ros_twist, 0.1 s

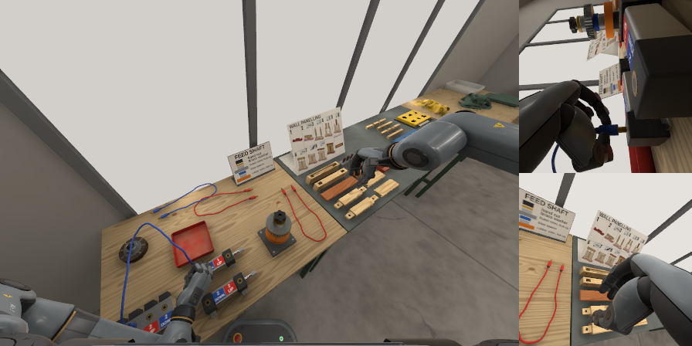R 503 -308 351, 0 0 -100, 100 0 0, 27, tips 17 25 124, 25 68 124, 6 69 125, -15 69 121. L 322 222 77, 74 48 -47, -65 69 -31, 2, tips 13 -30 108, 24 -52 111, 6 -45 63, -14 -43 56. Base. Camera 131 0 748, 70 0 -71, 0 -100 0

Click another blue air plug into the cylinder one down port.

right_twist: {linear: {x: 0.000, y: 0.000, z: 0.000}, angular: {x: 0.00, y: 0.00, z: 0.00}}
right_gripper: {position: 0.027}
right_thumb: {thumb_x: 0.000, thumb_y: 0.000, thumb_z: 0.000}
right_index: {index_x: 0.000, index_y: 0.000, index_z: 0.000}
right_middle: {middle_x: 0.000, middle_y: 0.000, middle_z: 0.000}
right_ring: {ring_x: 0.000, ring_y: 0.000, ring_z: 0.000}
left_twist: {linear: {x: 0.000, y: 0.000, z: 0.000}, angular: {x: 0.00, y: 0.00, z: 0.00}}
left_gripper: {position: 0.000}
left_thumb: {thumb_x: 0.000, thumb_y: 0.000, thumb_z: 0.000}
left_index: {index_x: 0.000, index_y: 0.000, index_z: 0.000}
left_middle: {middle_x: 0.000, middle_y: 0.000, middle_z: 0.000}
left_ring: {ring_x: 0.000, ring_y: 0.000, ring_z: 0.000}
cmd_vel: {linear: {x: 0.000, y: 0.000}, angular: {z: 0.00}}
